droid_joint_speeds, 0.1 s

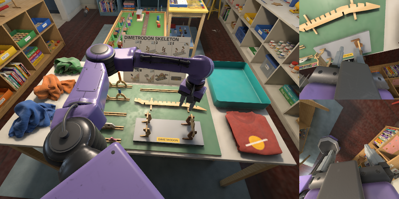R joints 152 6 -53 81 47 -94 -27, 416 -569 379, 0 0 -100, 0 -100 0, 94. L joints 94 55 84 105 -53 -108 99, 490 231 168, -4 1 -100, 25 -97 -2, 35. Torso joints 728. Base. Head 47 50. Camera 102 56 679, 43 47 -77, 74 -68 0

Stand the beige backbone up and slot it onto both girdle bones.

[0.00, 0.00, 0.00, 0.00, 0.00, 0.00, 0.00, 0.00, -0.09, 0.12, 0.04, -0.18, -0.03, -0.08, -0.97, 0.63, 0.000, 0.000, 0.000, 0.00, 0.00, 0.00]
